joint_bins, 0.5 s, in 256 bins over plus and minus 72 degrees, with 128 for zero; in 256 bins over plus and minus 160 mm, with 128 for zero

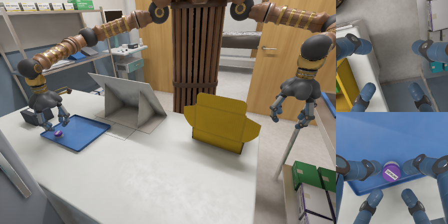R joints 77 76 -94 73 78 -82 -7, 628 -711 81, 0 1 -100, 100 8 0, 53, tips 0 -36 178, 36 0 178, 0 36 179, -35 0 179. L joints 69 79 -98 112 77 -87 -33, 603 374 139, 0 0 -100, -21 98 0, 89, tips 0 54 179, 55 0 179, 0 -54 179, -55 0 179. Torso joints 376. Base. Camera 1256 -55 549, -85 -11 -52, -11 99 -4

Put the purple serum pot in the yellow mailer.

123 124 126 117 126 134 123 58 128 127 130 130 128 130 128 130 130 125 128 130 128 128 128 128 128 128 128 116 128 128 128 128 128 128 128 128 128 128 128 128 129 128 128 128
